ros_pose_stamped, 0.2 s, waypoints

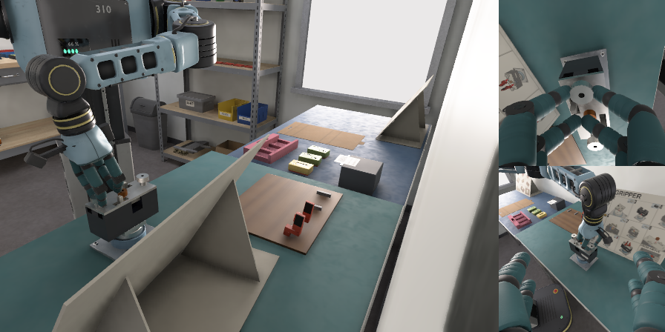R 325 -302 352, 30 83 -48, 93 -37 -6, 112, tips 19 -66 131, 19 66 131, -19 66 131, -19 -66 131. L 435 -71 141, -2 20 -98, -98 -21 -2, 19, tips 19 17 131, 19 -18 131, -19 -7 128, -19 7 128. Base. Camera 1032 -160 460, -74 52 -42, 56 83 4
right_pose: {position: {x: 0.3251, y: -0.3021, z: 0.3515}, orientation: {x: -0.720, y: -0.470, z: -0.408, w: 0.308}}
right_gripper: {position: 0.1117}
right_thumb: {thumb_x: 0.0186, thumb_y: -0.0658, thumb_z: 0.1312}
right_index: {index_x: 0.0186, index_y: 0.0657, index_z: 0.1312}
right_middle: {middle_x: -0.0186, middle_y: 0.0657, middle_z: 0.1312}
right_ring: {ring_x: -0.0186, ring_y: -0.0657, ring_z: 0.1312}
left_pose: {position: {x: 0.4354, y: -0.0714, z: 0.1413}, orientation: {x: -0.774, y: 0.624, z: 0.072, w: 0.073}}
left_gripper: {position: 0.0193}
left_thumb: {thumb_x: 0.0192, thumb_y: 0.0173, thumb_z: 0.1309}
left_index: {index_x: 0.0186, index_y: -0.0182, index_z: 0.1313}
left_middle: {middle_x: -0.0186, middle_y: -0.0074, middle_z: 0.1275}
left_ring: {ring_x: -0.0186, ring_y: 0.0067, ring_z: 0.1276}
base: {forward: 0.0000, left: 0.0000, turn_left: 0.000}

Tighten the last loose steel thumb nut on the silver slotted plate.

right_pose: {position: {x: 0.3251, y: -0.3020, z: 0.3515}, orientation: {x: -0.720, y: -0.469, z: -0.408, w: 0.308}}
left_pose: {position: {x: 0.4458, y: -0.0717, z: 0.1417}, orientation: {x: -0.556, y: 0.825, z: 0.048, w: 0.091}}
left_gripper: {position: 0.0043}
left_thumb: {thumb_x: 0.0190, thumb_y: 0.0075, thumb_z: 0.1275}
left_index: {index_x: 0.0186, index_y: -0.0032, index_z: 0.1257}
left_middle: {middle_x: -0.0186, middle_y: -0.0052, middle_z: 0.1262}
left_ring: {ring_x: -0.0186, ring_y: 0.0051, ring_z: 0.1270}
base: {forward: 0.0000, left: -0.0001, turn_left: 0.000}
